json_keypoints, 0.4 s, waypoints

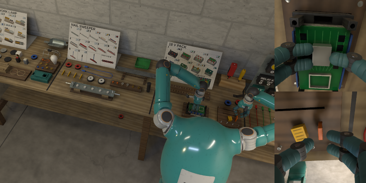R 385 -272 93, 0 0 -100, 0 -100 0, 18, tips 0 -18 146, 12 17 147, -12 17 147. L 385 31 53, 0 -1 -100, 100 0 0, 20, tips 0 21 129, 12 -17 131, -12 -17 131. Base. Camera -785 262 1485, 64 11 -76, 23 -97 6
{"right": {"points": [384.6, -272.3, 212.9, 384.8, -252.9, 93.0, 384.8, -290.9, 92.9], "thumb": [0.0, -17.9, 145.7], "index": [11.5, 17.2, 146.7], "middle": [-11.5, 17.0, 146.5]}, "left": {"points": [385.5, 32.3, 172.7, 405.1, 31.3, 52.6, 364.9, 31.2, 52.8], "thumb": [0.0, 20.6, 129.3], "index": [11.5, -16.6, 130.6], "middle": [-11.5, -16.7, 130.7]}, "base": [0.0, 0.0, 0.000]}

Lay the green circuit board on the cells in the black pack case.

{"right": {"thumb": [0.0, -18.0, 145.6], "index": [11.5, 17.3, 146.6], "middle": [-11.5, 17.1, 146.5]}, "left": {"points": [385.4, 32.3, 172.8, 411.1, 31.4, 52.7, 358.7, 31.2, 52.9], "thumb": [0.0, 27.8, 130.5], "index": [11.5, -24.3, 130.7], "middle": [-11.5, -24.3, 130.7]}}
